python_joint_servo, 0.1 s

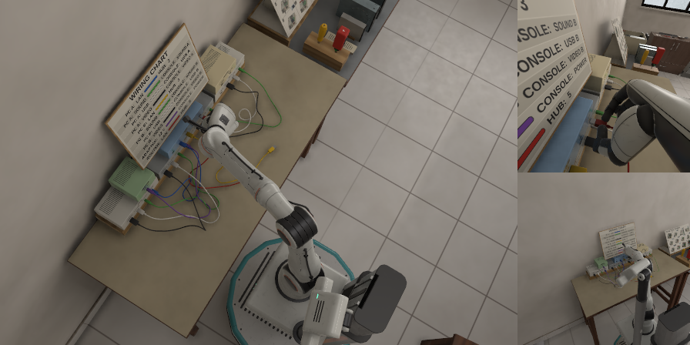R joints 20 10 101 -56 50 95, 656 -304 118, 44 -1 -90, -6 -100 -2, 0, tips 26 51 154, 26 81 156, 9 64 88, -14 61 79, -31 59 72. Torso joints 375. Base. Camera 137 379 1973, 12 -31 -94, -86 -52 6
arm.servo_j([0.341, 0.180, 1.756, -0.983, 0.878, 1.665])
arm.gripper.move(0.000)
arm.move_thumb(0.026, 0.051, 0.154)
arm.move_index(0.026, 0.081, 0.156)
arm.move_middle(0.009, 0.064, 0.088)
arm.move_ring(-0.014, 0.061, 0.079)
arm.move_little(-0.031, 0.059, 0.072)
torso.move(0.375)
base.move(0.000, 0.000, 0.000)

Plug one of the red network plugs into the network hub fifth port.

arm.servo_j([0.338, 0.189, 1.745, -0.983, 0.882, 1.663])
arm.move_thumb(0.027, 0.057, 0.152)
arm.move_index(0.027, 0.075, 0.154)
arm.move_ring(-0.015, 0.061, 0.079)
arm.move_little(-0.030, 0.059, 0.072)
